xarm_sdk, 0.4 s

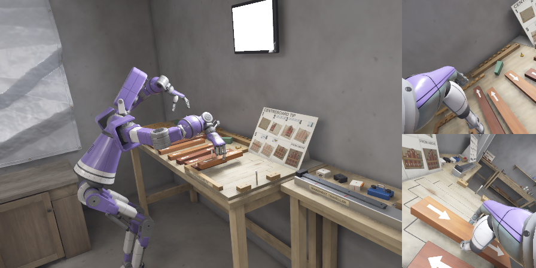R 457 -560 82, 1 1 -100, 2 -100 -1, 26, tips 15 18 124, 15 74 125, 6 45 62, -10 43 56. L 508 5 267, 0 0 -100, -100 0 0, 96, tips 15 12 123, 21 -106 124, 4 -106 125, -13 -107 122. Base. Camera -374 -1965 703, 44 85 -28, 87 -48 -10
right.set_servo_cartesian([456.9, -559.5, 81.6, -179.7, -0.4, 1.2])
right.set_gripper_position(233)
right.move_thumb(14.8, 18.4, 124.2)
right.move_index(15.0, 74.1, 125.2)
right.move_middle(6.2, 45.4, 62.5)
right.move_ring(-10.1, 42.8, 55.6)
left.set_servo_cartesian([508.0, 4.9, 266.5, 179.9, 0.0, -90.0])
left.set_gripper_position(850)
left.move_thumb(15.1, 12.0, 123.1)
left.move_index(21.1, -105.7, 124.2)
left.move_middle(4.0, -106.2, 125.3)
left.move_ring(-12.5, -106.9, 121.6)
base.move(0.0, 0.0, 0.0)

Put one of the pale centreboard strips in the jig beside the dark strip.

right.set_servo_cartesian([454.7, -558.4, 59.9, -180.1, -0.1, 0.7])
right.set_gripper_position(97)
right.move_thumb(16.8, 44.3, 117.4)
right.move_index(18.2, 48.9, 118.1)
right.move_middle(6.2, 44.6, 63.2)
right.move_ring(-10.0, 42.2, 56.2)
left.set_servo_cartesian([507.9, 4.9, 266.6, 180.0, -0.1, -90.0])
base.move(0.0, -0.1, 0.0)
